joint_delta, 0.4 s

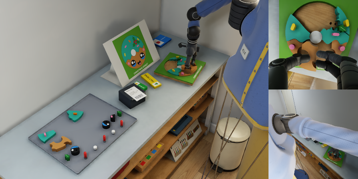R joints 88 130 -124 126 -60 -21 -154, 94 -694 61, -2 -2 -100, -58 -81 3, 15, tips 0 -20 159, 15 18 161, -15 18 160. Torso joints 860. Camera 851 949 1276, -18 -76 -63, -98 22 1

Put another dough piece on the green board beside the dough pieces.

R500497499500500500503485t500509494i500492497m500493497
